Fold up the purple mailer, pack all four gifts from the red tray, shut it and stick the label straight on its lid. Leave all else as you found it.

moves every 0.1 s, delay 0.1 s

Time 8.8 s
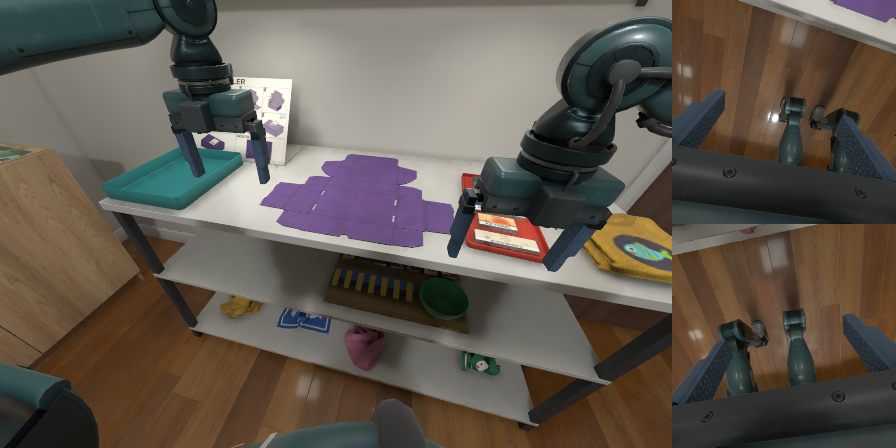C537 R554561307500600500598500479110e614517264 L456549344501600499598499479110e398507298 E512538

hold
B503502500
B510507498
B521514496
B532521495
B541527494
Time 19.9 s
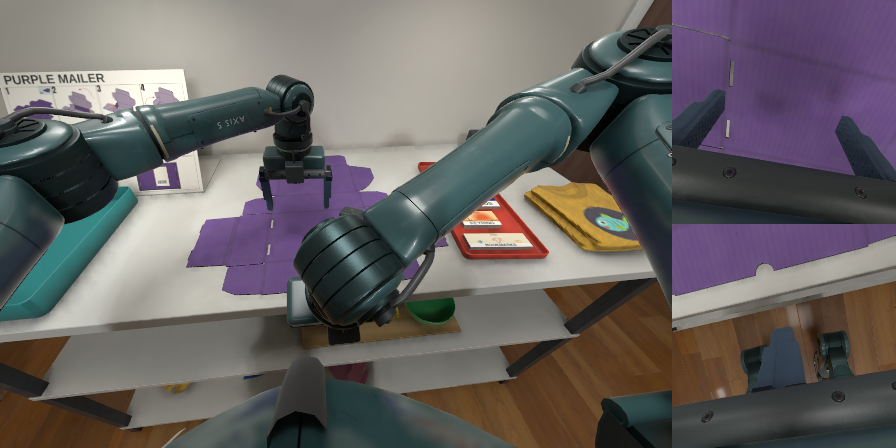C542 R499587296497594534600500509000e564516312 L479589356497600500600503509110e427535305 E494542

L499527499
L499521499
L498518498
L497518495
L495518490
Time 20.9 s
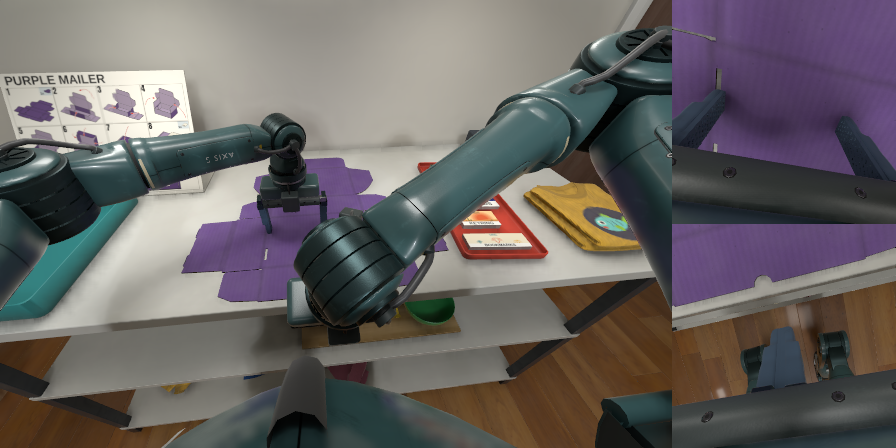C542 R499587296497594534600500509000e564516313 L477597351500600503599499510110e417538303 E494542

L490519476
L492519479
L493519483
hold
hold
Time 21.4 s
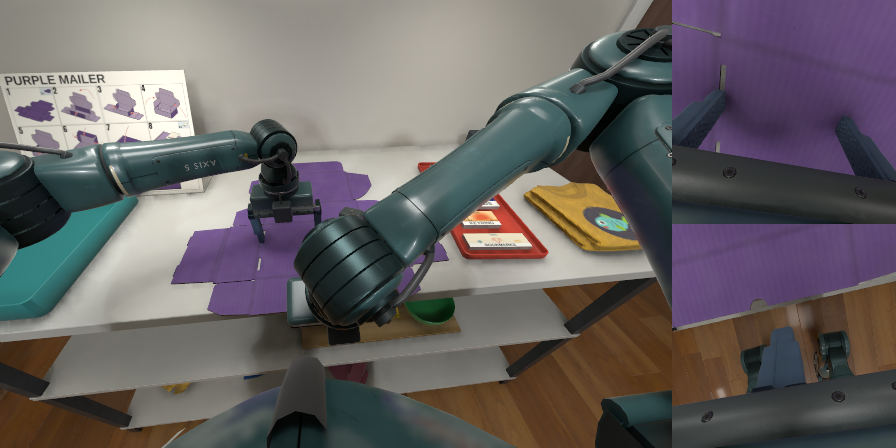C542 R499587296497594534600500509000e564516313 L474597344500600503599500511110e412537301 E494542

hold
R500506502
R500512504
R500522506
R500527508
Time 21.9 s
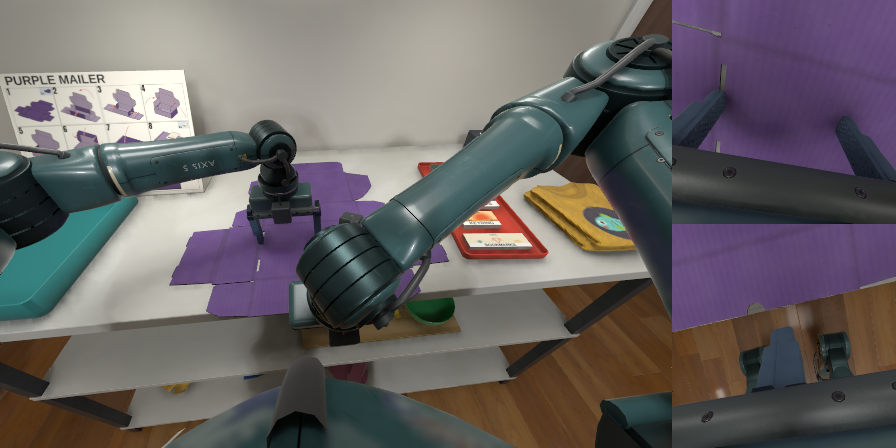C542 R499592297497594534600500509000e563519314 L474597344500600503599500511110e412537301 E494542

R500524511
R500516514
R499507513
R499502510
R499497506
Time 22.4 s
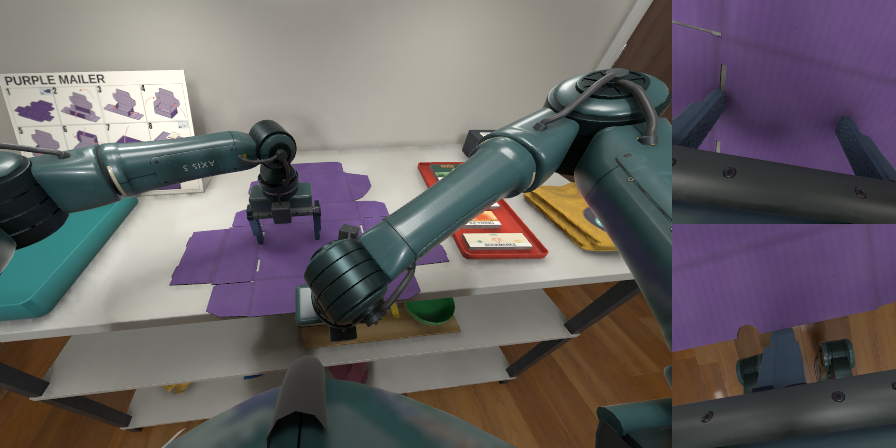C542 R499599302497594533600500510000e565524315 L474597345500600503599500511110e412537301 E494542

R499493507
R498487508501501503500
R498482510501501506500
R499478515501501510500
R500478520500500512500
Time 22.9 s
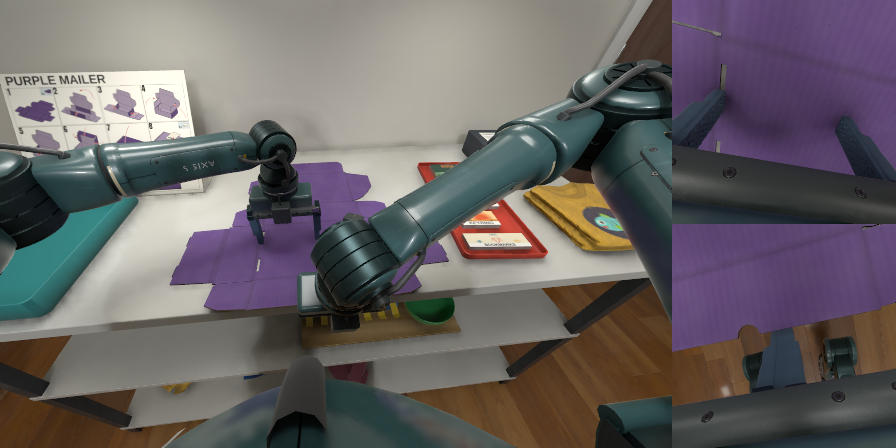C542 R499593303490594532599508509000e572522313 L474597345500600503599500511110e412537301 E494542

R503479526499500514500
R505482529498500514500
R507485530496500514500
R507489530495499512500
R506495532494499510500e527510486
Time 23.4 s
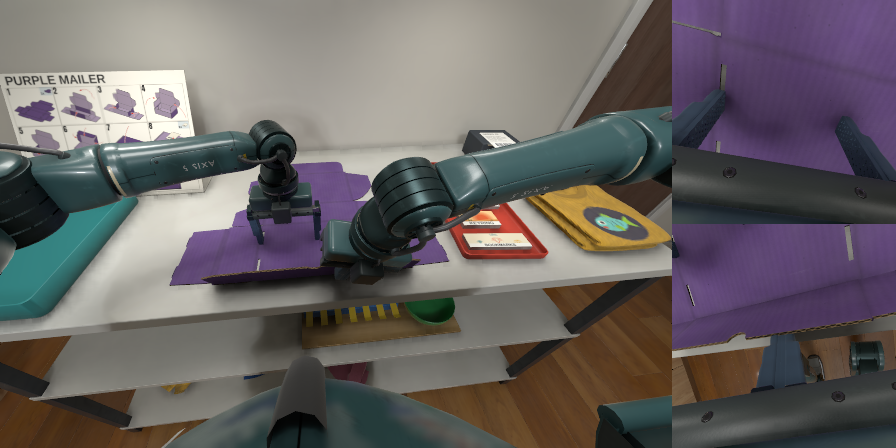C542 R502584317466591525594533509000e594526305 L474597344500600503599500511110e412537301 E494542

R504500533493498507500
R502505531493498505500
R500509528493498502500
R499510521495498500500
R499508513497498500500
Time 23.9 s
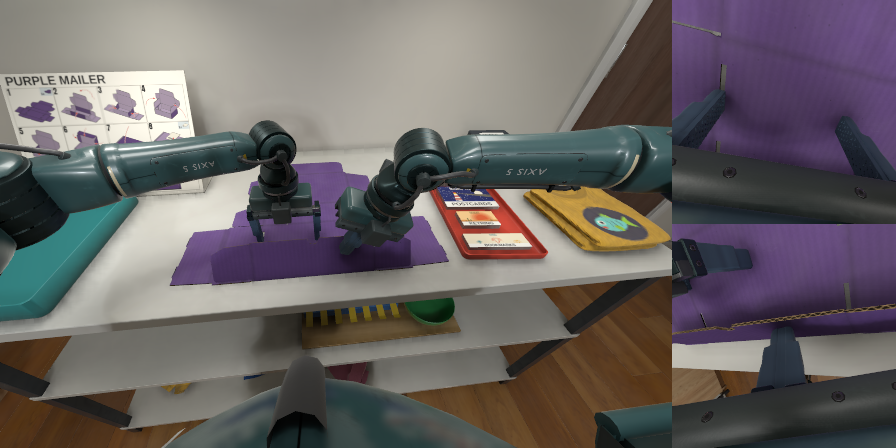C542 R503587329460591513592539508000e597531303 L474597344500600503599500511110e412537301 E494542

R502503504498499500500
R507498496498500498500
R521494484497499495500
R534491471495498493500
R542496465493498491500
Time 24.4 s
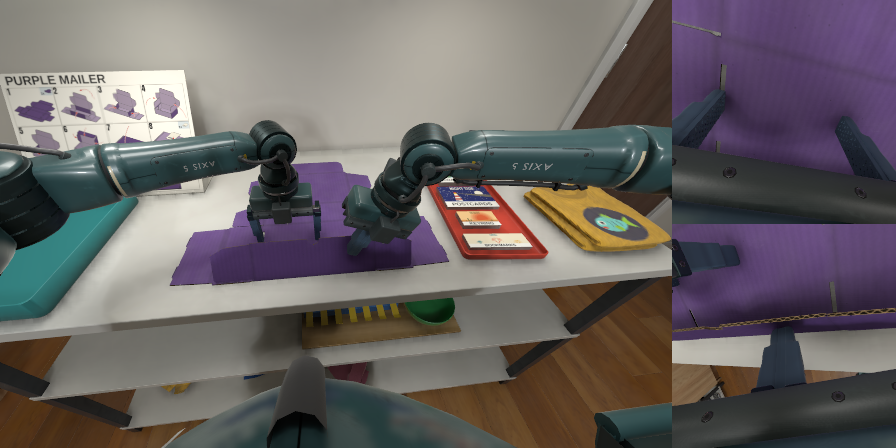C542 R510585323464593507593535509000e602530300 L474597344500600503599500511110e412537301 E494542

R544504467493498489500e524494478
R543515479494498489500
R538520496496498491500
R526517517
R511508533
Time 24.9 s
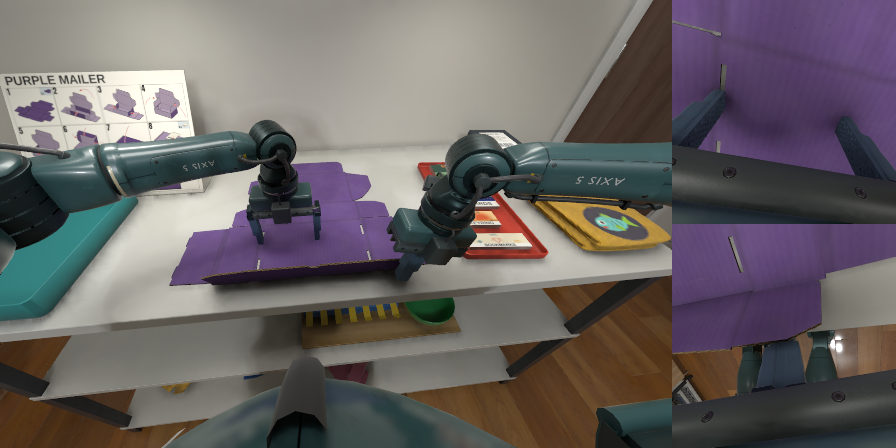C542 R530591316478598498597522509000e611531291 L474597344500600503599500511110e412537301 E494542

R497502541499500502500
R486501540499500504500
R474501533500500506500
R465500523500501507500e476500520
R460500508500501507500
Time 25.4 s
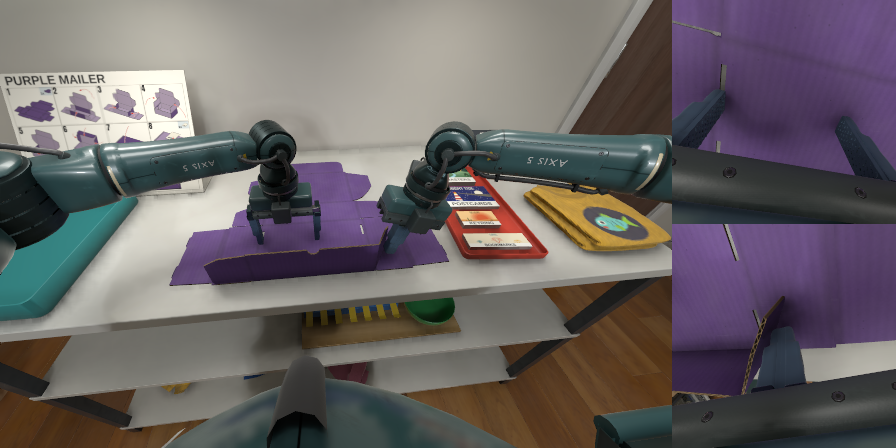C542 R521592334471596497595529509000e603533299 L474597344500600503599500511110e412537301 E494542

R459500495500500505500
R466500483500500503500
R476501477
R486501481
hold
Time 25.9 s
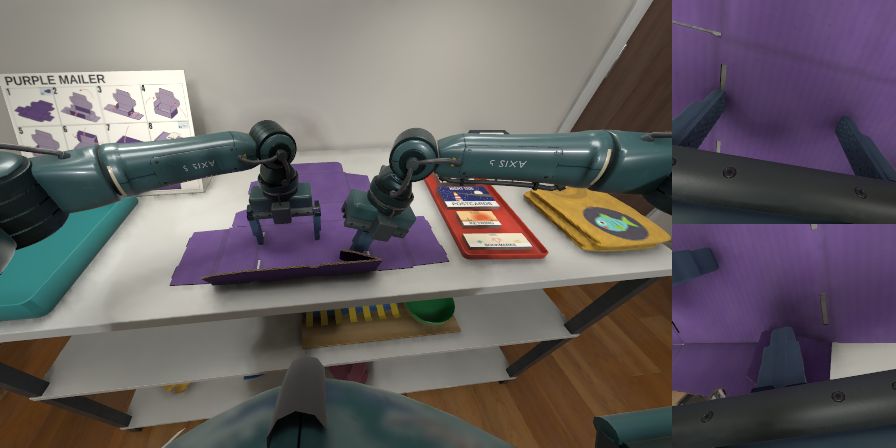C542 R506592326466594497594534509000e596532304 L474597344500600503599500511110e412537301 E494542

R500500511
R506499528500500499500
R511499542500500497500
R516498548500500496500e489497506
R524498548500500493500
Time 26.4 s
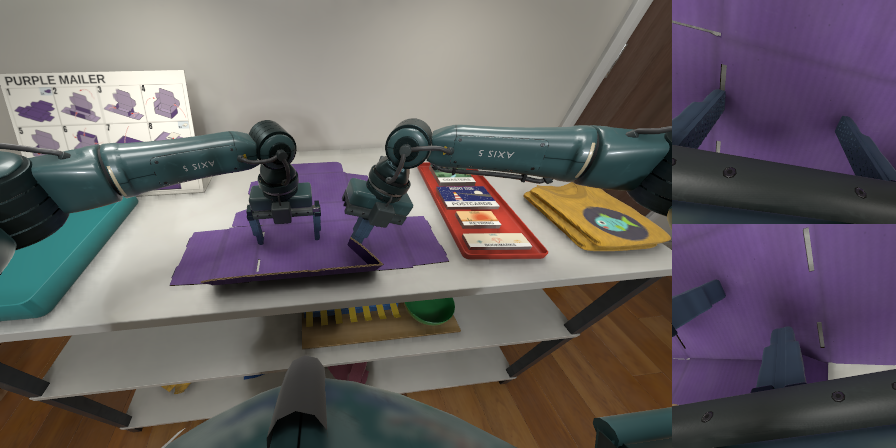C542 R512591343470595497595530509000e593532306 L474597344500600502599500511110e412537301 E494542

R533498546501500490500
R537501543502500488500
R539503543502500486500
R537506544502500486500
R533509543502500486500
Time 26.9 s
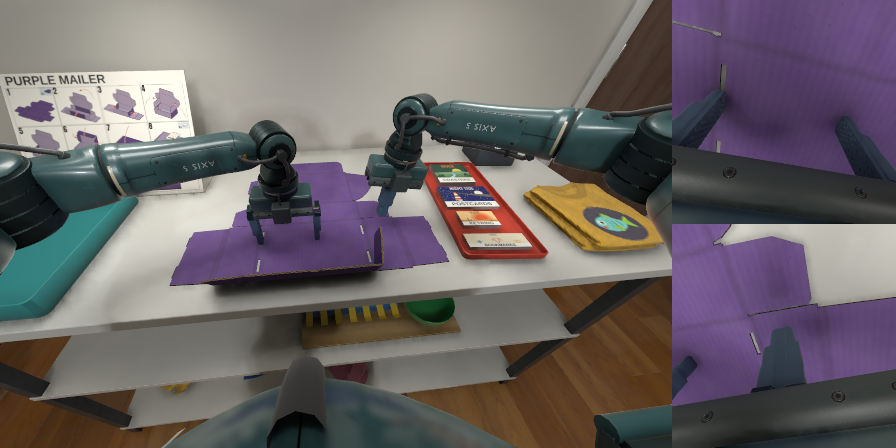C542 R529591363490599499599511509000e586531309 L474597344500600503599500511110e412537301 E494542

R524513532501500490500
R514513518501500494500
R506509508
hold
R499502501
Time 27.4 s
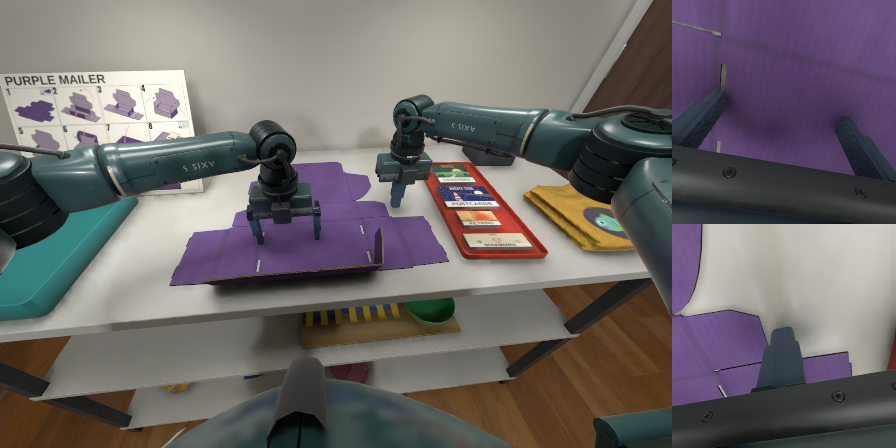C542 R537596372500600500600500509000e580532312 L474597344500600503599500511110e412537301 E494542

hold
R500501501
hold
R499502501
R497505501
R494507501
R492507501
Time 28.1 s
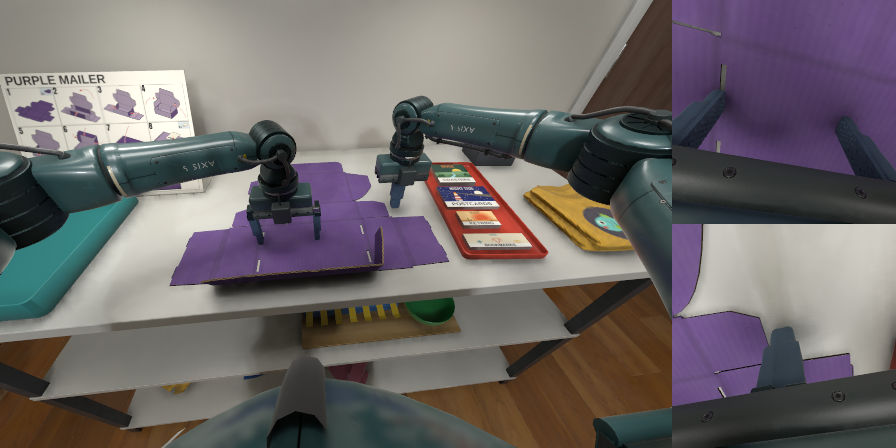C542 R536597372500600500600500509000e580533312 L474597344500600503599500511110e412537301 E494542

R491505500
R493503500
R494500500
R494498500
R494493500
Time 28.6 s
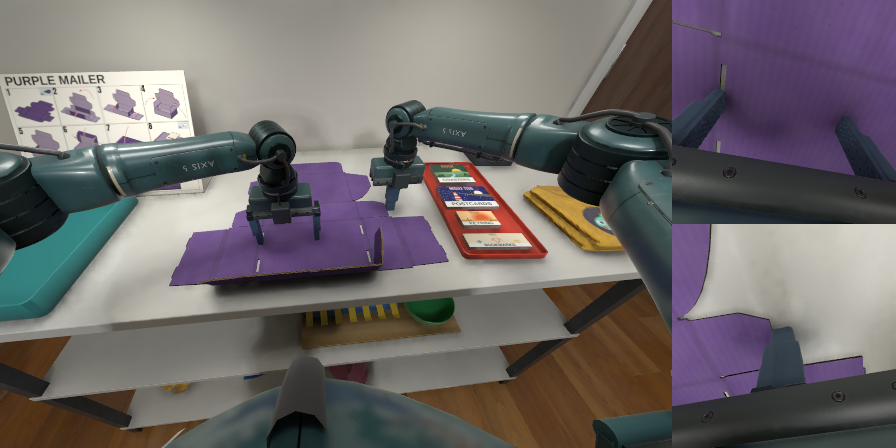C542 R534598372501600500600499509000e578533313 L474597344500600502599500511110e412537301 E494542

R493488500
R490484500
R486480499499500502500
R478477498499500505500
R469477497499499509500e491490502
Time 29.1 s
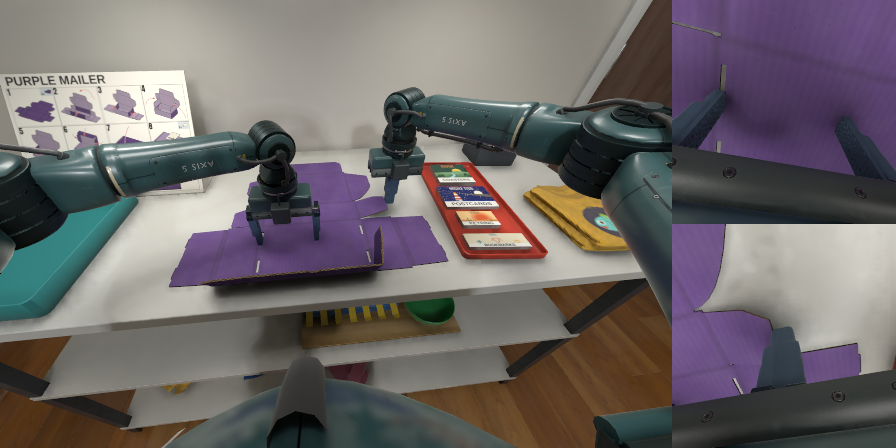C542 R530588372499600500600501508000e576530313 L474597344500600502599500511109e411538301 E494542

R458483496498499513500
R451496495498499515500
R450511495498499515500
R457523496498499511500
R467522498499500507500
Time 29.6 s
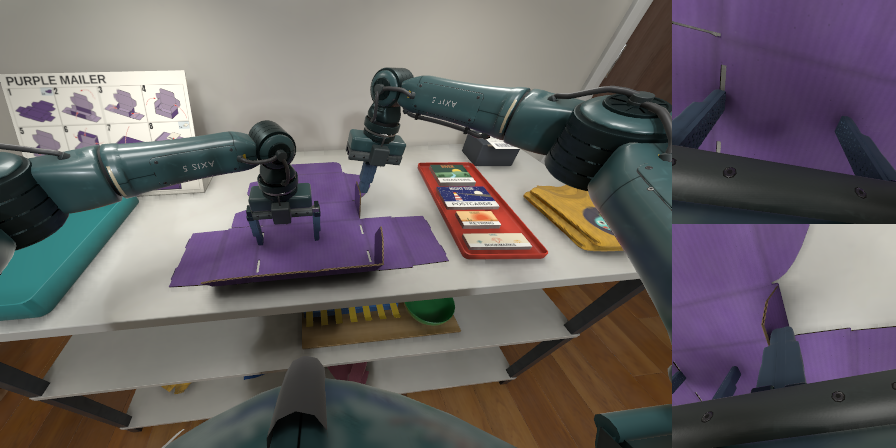C542 R511585370479598498597521509000e571531315 L474597344500600502599500511109e412537301 E494542

R477525499
R486522500
R493515500500500501500
R502502501500500500500
R512488501500500498500
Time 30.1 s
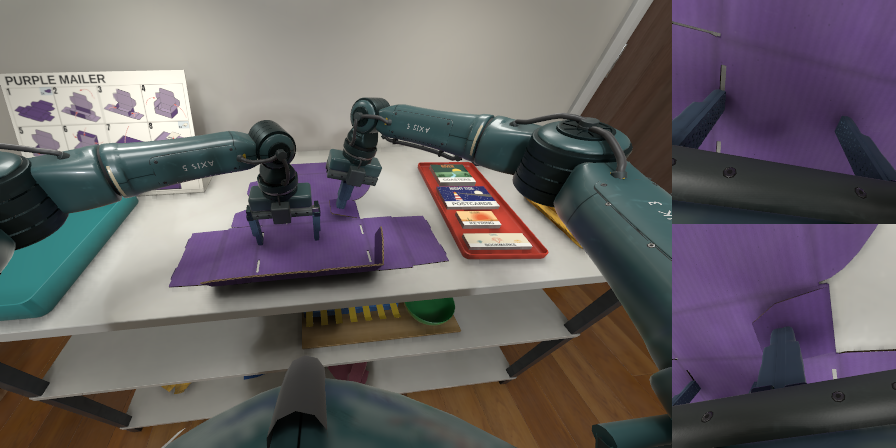C542 R502594369474597498596526509000e567536316 L474597344500600502599500511109e412537301 E494542

R524478500500500496500
R535476498500500494500
R544484493501500492500
R550497488501500490500e535487488
R553507483500500490500e538491485
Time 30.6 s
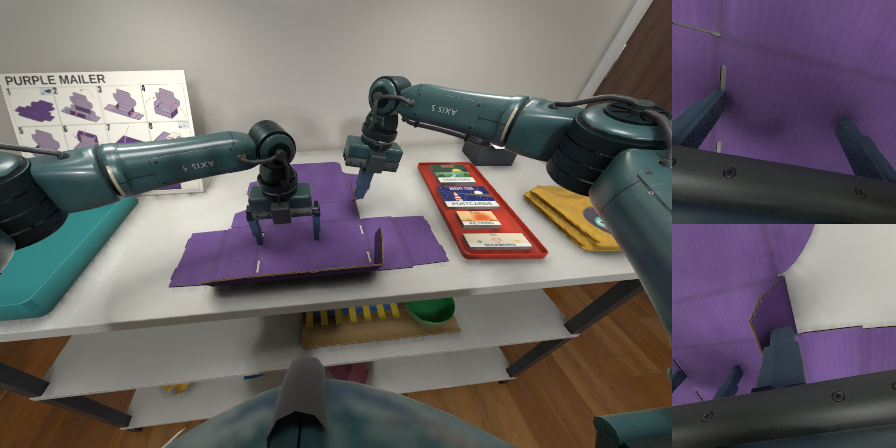C542 R518585367484599499598516509000e580529312 L474597344500600502599500511109e412537301 E494542

R552509480500500492500e540495482
R552509478500500494500e543499478
R550508477500500495500e541500476
R549508477500500495500
R549509477500500496500
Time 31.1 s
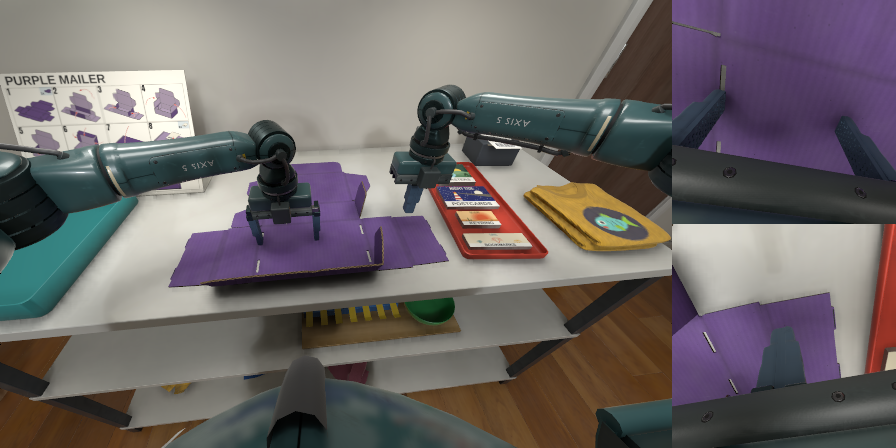C542 R545589355496600500599504509000e601528300 L474597344500600502599500511109e412537301 E494542

R539512481499500497500
R522516487499500498500
R507515494
R501509499
R500503501
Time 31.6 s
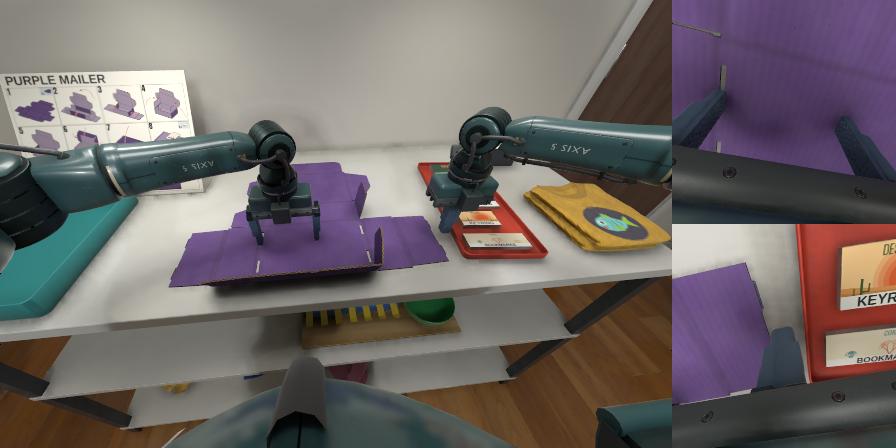C542 R559595347500600500600500509000e610531293 L474597344500600502599500511109e412537301 E494542

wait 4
R499502502
hold
hold
hold
R499506502
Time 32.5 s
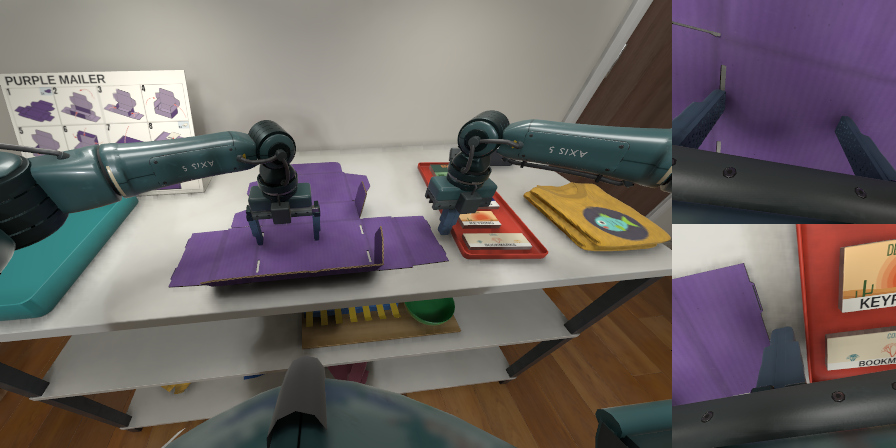C542 R559595347500600500600500509000e609531293 L474597344500600502599500511109e412537301 E494542

R497511502500499500500
R494511501
R491506500
R491502500
R492502500
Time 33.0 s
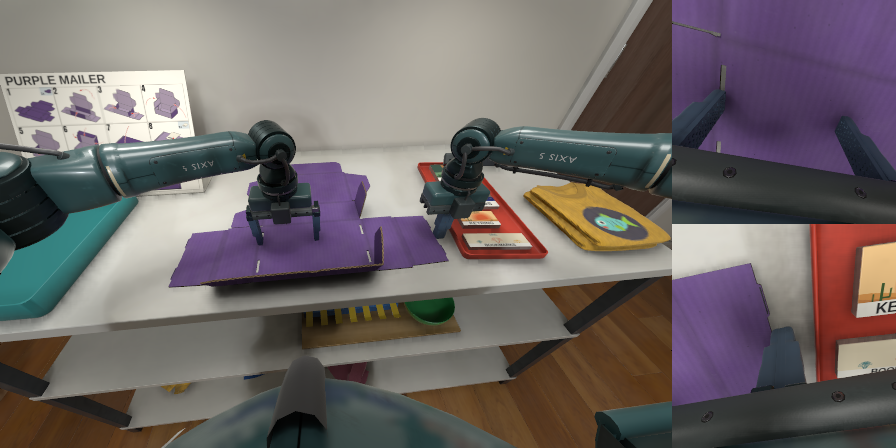C542 R556598347501600500600499510000e608532295 L474597344500600502599500511109e412537301 E494542

R493501500
R493501500
R493500500
R493499500
R493496500
R492493501
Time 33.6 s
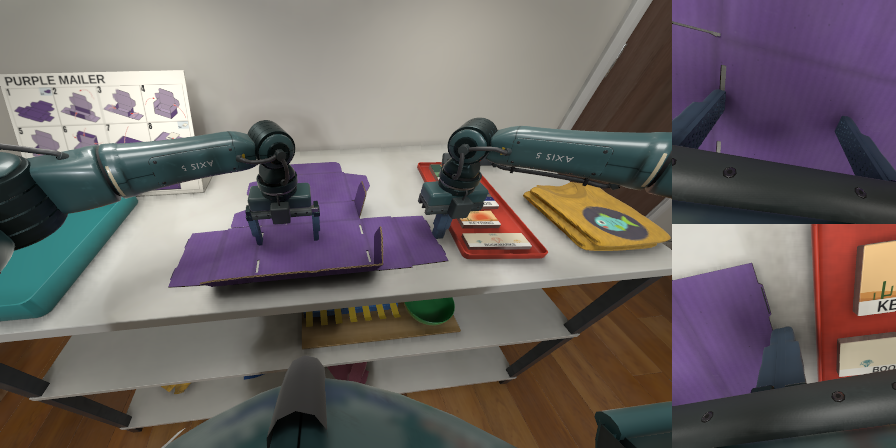C542 R556598347502600500600498510000e607531295 L474597344500600502599500511109e411537301 E494542

R492490501
R490489500499499503500
R488486500499499506500
R485485500499500511500
R483486499498500515500e506499494
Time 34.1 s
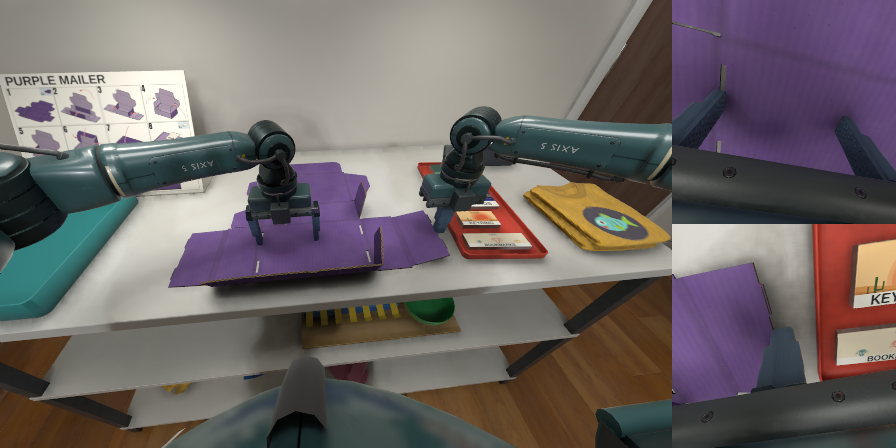C542 R555592347498600500599502510000e608530294 L474597344500600502599500511109e411538301 E494542

R480489499498499519500e508501492
R478493499497499521500
R478497499497499521500
R480499499497500520500
R483497499498500520500
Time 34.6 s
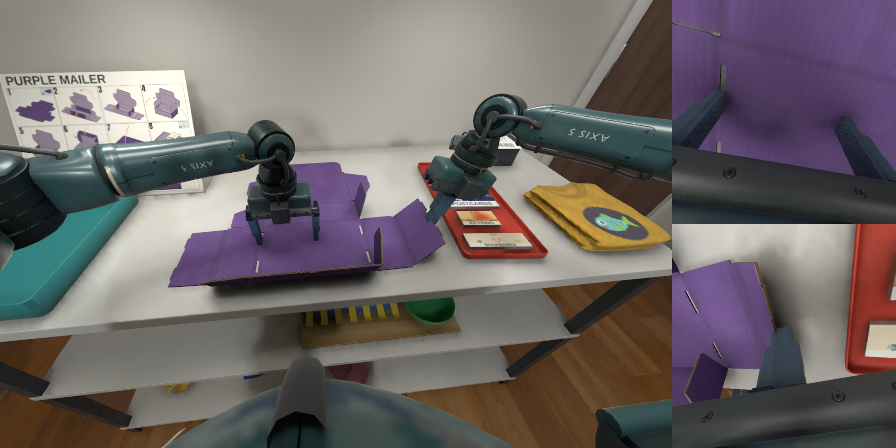C542 R546586346464593496593536509000e612533290 L474597344500600502599500511109e412537301 E494542

R485501500498500518500
R486506501498500516500
R490516500499500511500
R493523500
R494512500
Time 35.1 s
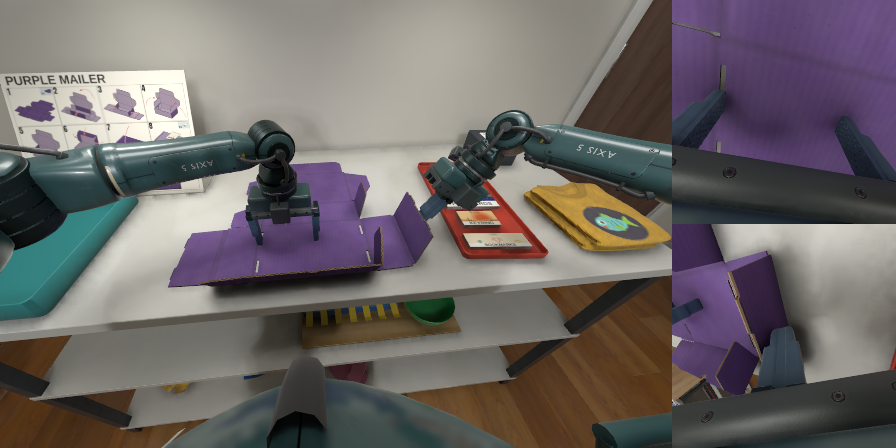C542 R541589346444583495582556509000e615539288 L474597344500600502599500511109e412537301 E494542

R492494500500500498500
R488480500500500496500
R484474499500500495500
R478473498500500495500e489484511
R473476498500500496500e486483513
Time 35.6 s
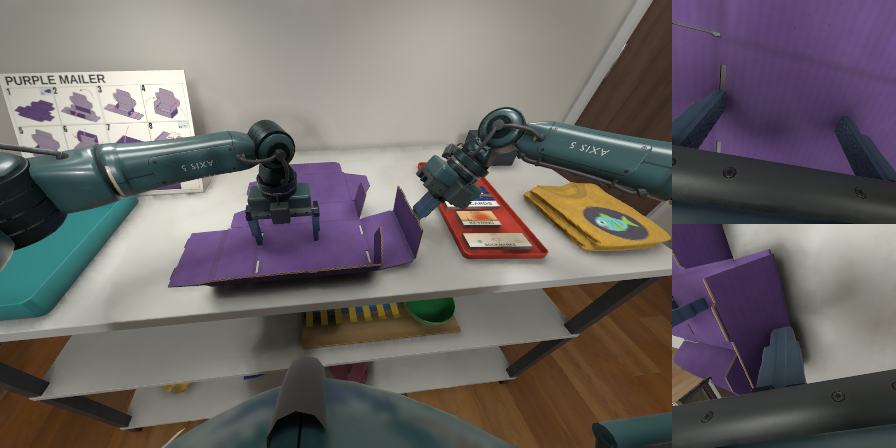C542 R536583345448585495585552508000e611534291 L474597344500600502599500511109e412537301 E494542

R468482497500500496500e482484516
R465488497500500495500
R465493496501500494500
R468494497501499493500
R481488498500499493500
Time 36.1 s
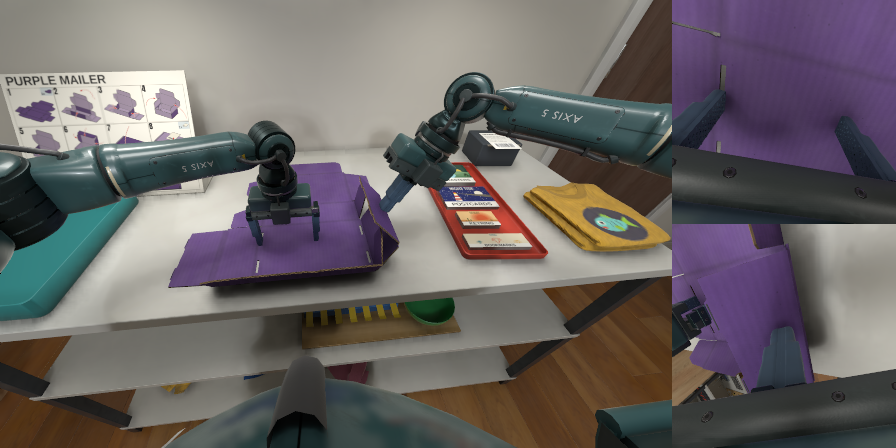C542 R519575344455589496589545509000e601528300 L474597344500600502599500511109e412538301 E494542

R495480500500500492500
R504468502501501491500
R507460503502500489500e486470500
R507465502501500490500
R505477502500500492500
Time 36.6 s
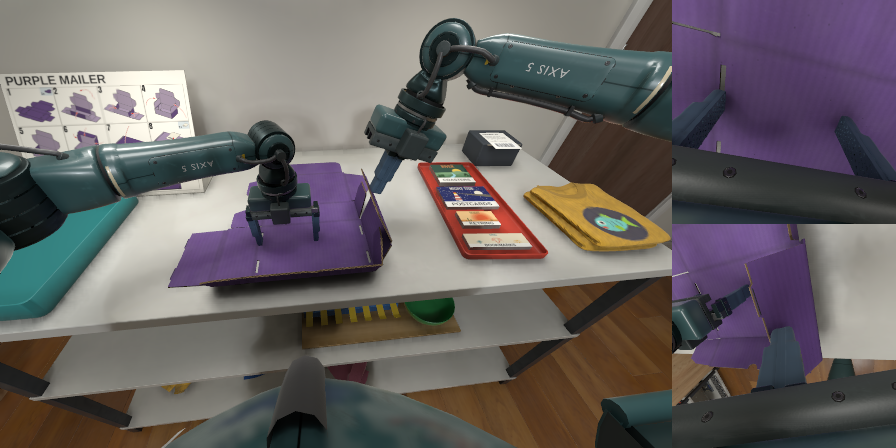C542 R518558343472596498596528510000e594516302 L474597344500600502599500511109e412537301 E494542

R502489502500500496500
hold
hold
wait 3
R501502502
hold
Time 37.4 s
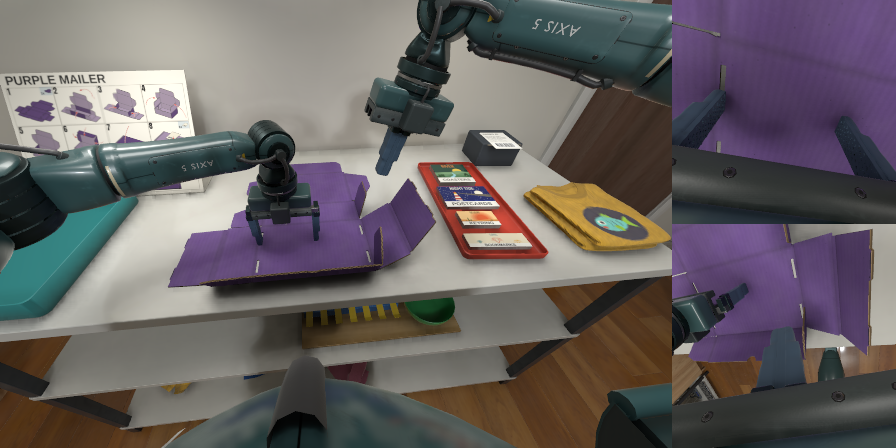C542 R519555343476597498596524510000e592514302 L474597344500600502599500511109e412537301 E494542

R500502502
hold
hold
R496505501500500499510 L502506500
R492510501500500497519 L502493503498501503465
R487516500500500496500 L494478498
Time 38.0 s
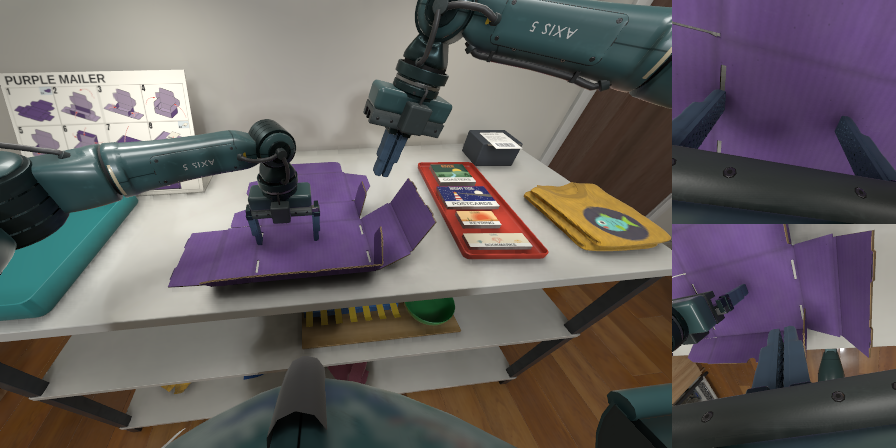C542 R517558343478598498597522510016e591514302 L474595344499600500599501510103e413537301 E494542

R483519499500500495521 L482465487500500500460
R479522498501500493500 L474465475501500496460
R478524500501500493522 L473471467501500492460
R479528500501500494500 L475475461501500490460
R481532499501500494526 L477478458500500490460
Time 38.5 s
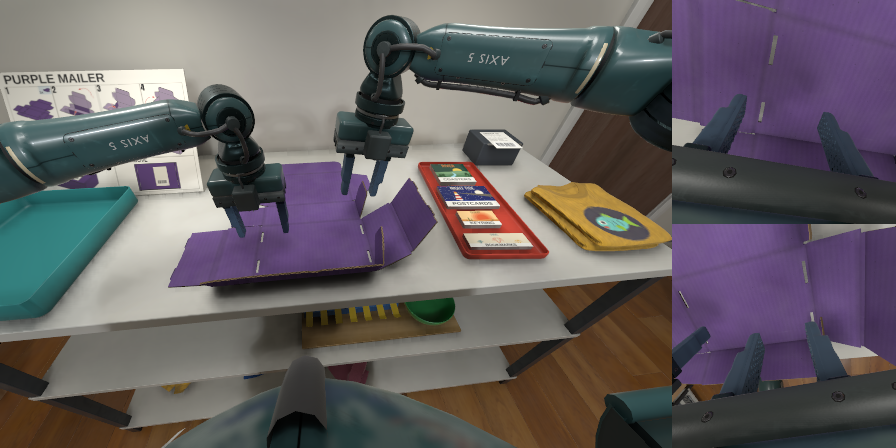C542 R507569343488599499599512510050e580515308 L463580331508600502599492510062e394531291 E494542

R481536498501500494500 L481484455500500491460
R481539499501500494524e474509510 L484490453500500492460e464500462
R483541499501500494500e473510509 L488497451500501494462
R485541498501500494512 L491505451500500497465
R490536499501500495500 L494520462499500498500
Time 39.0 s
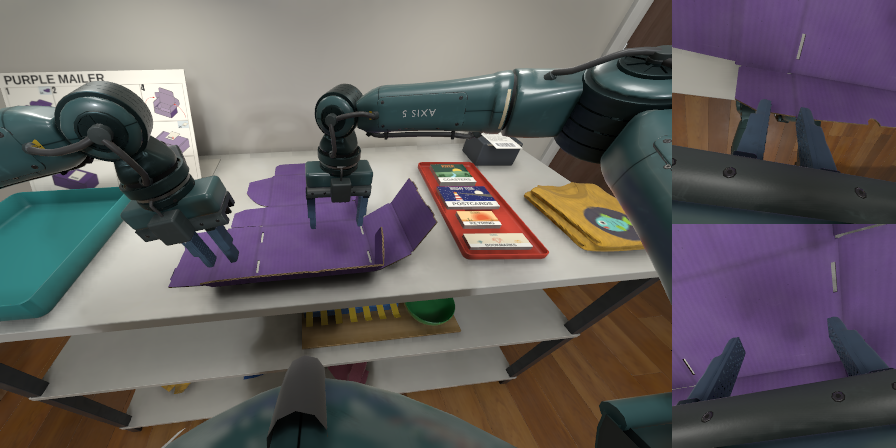C542 R498589342500600500599500510088e566521313 L454576307520598503598480510017e377532273 E494542

R495530499 L495533477
R498524499500500499500 L494538499
R501519499 L493534517
R502516499 L490522532
R502519499 L489510540500500499500
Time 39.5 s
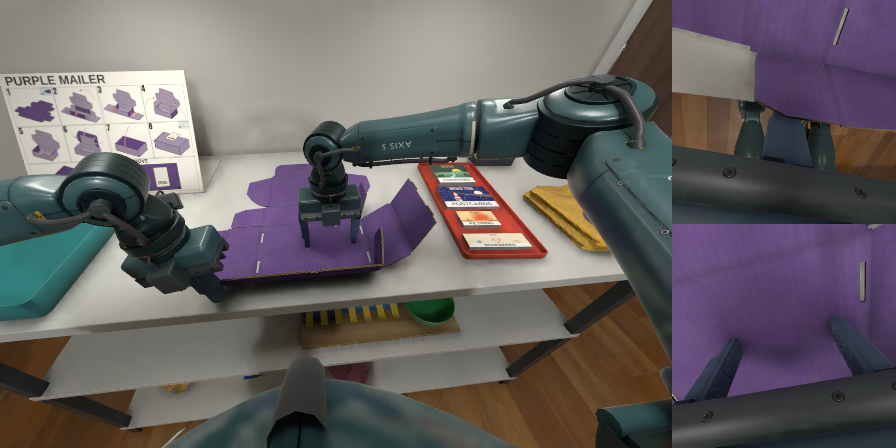C542 R497597343501600501599499510088e564525315 L451591308521598502597479510000e374540270 E494542

L495504543501500497500e508501513
L506501543501500495500
L519501537501500494500
L530500529501500493500
L538501515501500494500
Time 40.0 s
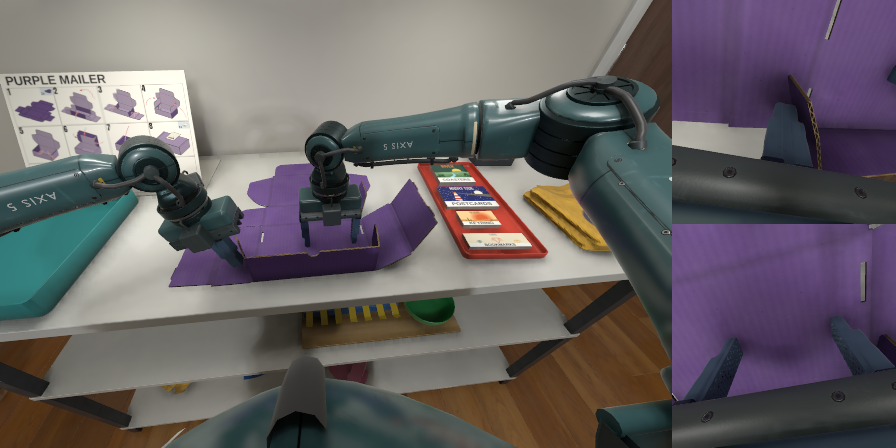C542 R497597343500600501599499510088e564525315 L456592327529596503595471509000e381541280 E494542

L541501503501500495500
L536501490
L527501484500500498500
L516501486
hold
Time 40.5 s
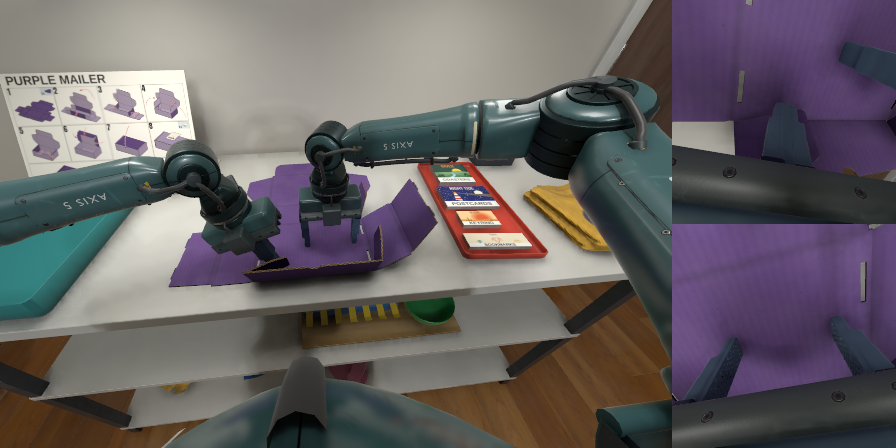C542 R497597343500600501599499510088e564525315 L472592322534594504594466509000e387542286 E494542

L496500512e502495502
L486499528499500502500e504494504
L479499540499500503500
L473499545499500504500
L464499542499500507500
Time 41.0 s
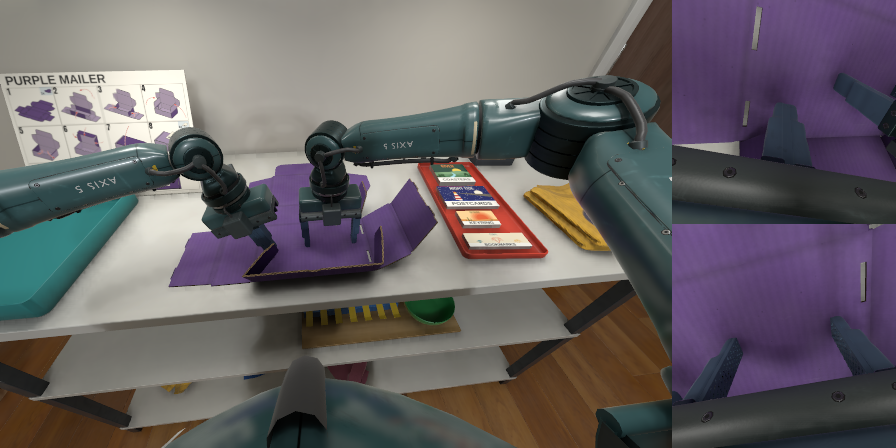C542 R497597343500600501599499510088e564525315 L465591336531595503595469509000e390541288 E494542

L457498536499500510500
L454500533499499512500
L452503534499499514500
L454507535498500515500
L458510535498500514500
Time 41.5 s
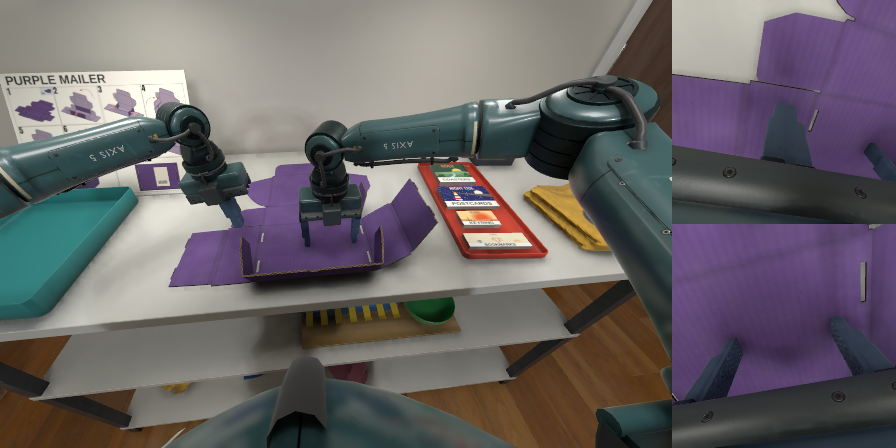C542 R497597343500600501599499510088e564525315 L442591354510600501599490510000e395537292 E494542

L469513526499500510500
L481514516500500506500
L492510507
hold
hold
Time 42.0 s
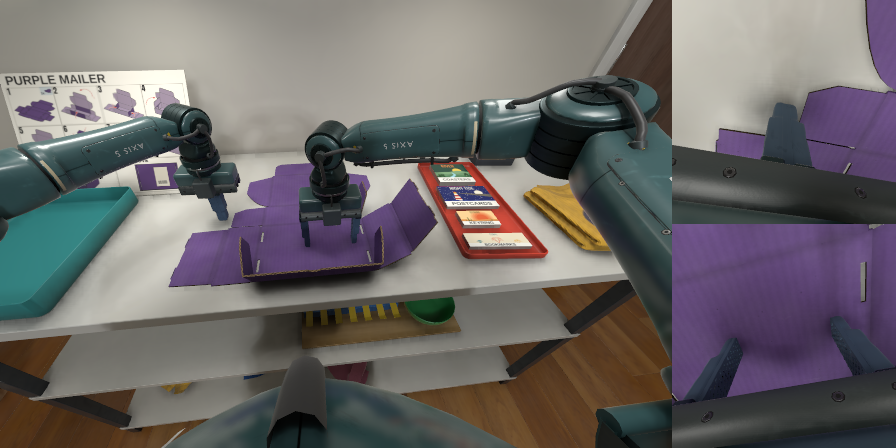C542 R497597343500600501599499510088e564525315 L434595361500600500600500510000e399538295 E494542

hold
L500502502
hold
L501505502
L503507503
L506508503
L508507504
L508505503
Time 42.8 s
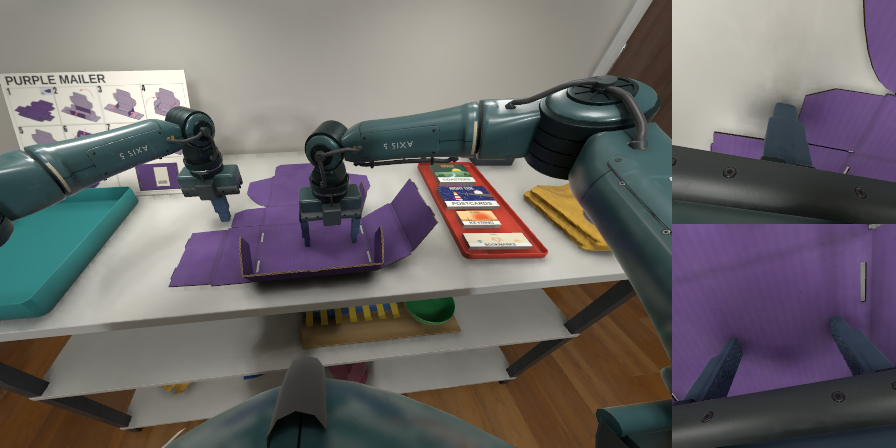C542 R497597343500600501599499510088e564525315 L435597362500600500599500510000e401539296 E494542

L507503503
L505500502
L505497502
L506492502
L508487502
